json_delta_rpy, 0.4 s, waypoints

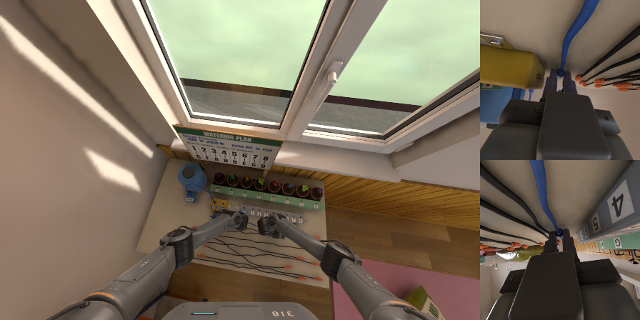R 224 -275 21, -7 -73 -68, 100 -9 0, 14. L 294 145 21, 16 71 -68, -97 22 0, 15. Base. Head 0 66. Camera 219 0 1019, 41 0 -91, 0 -100 0

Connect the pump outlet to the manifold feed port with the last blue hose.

{"right": {"position": {"x": 6.0, "y": 17.7, "z": 43.9}, "rotation": {"roll": 13.9, "pitch": -7.4, "yaw": -8.0}, "grip": 0.00}, "left": {"position": {"x": -1.2, "y": -2.8, "z": 40.1}, "rotation": {"roll": -15.7, "pitch": -4.5, "yaw": 8.8}, "grip": 0.00}, "base": {"forward": 0.1, "left": 0.0, "turn_left": 0.0}}
